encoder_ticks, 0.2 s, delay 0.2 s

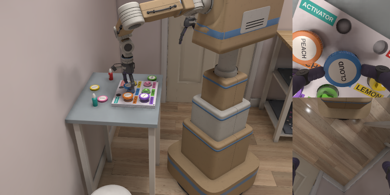R joints 89 -7 -96 75 -84 1 83, 360 -23 938, -2 0 -100, 0 100 0, 126, tips 0 -74 146, 0 74 147. L joints 55 91 -90 110 -56 -12 -82, 201 524 841, 0 1 -100, 99 -13 0, 48, tips 0 35 135, 0 -30 134. Torso joints 563. Base. Camera -885 1088 1559, 71 -44 -54, -54 -84 -2
3061,1969,954,2907,1094,2060,2987,126,0,-74,146,0,74,147,2674,3081,1024,3299,1410,1917,1118,48,0,35,135,0,-30,134,563,0,0,2048

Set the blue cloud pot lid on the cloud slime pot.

3061,1969,955,2909,1094,2060,2989,126,0,-74,146,0,74,147,2668,3052,1024,3301,1415,1903,1147,34,0,21,131,0,-12,128,563,0,0,2048
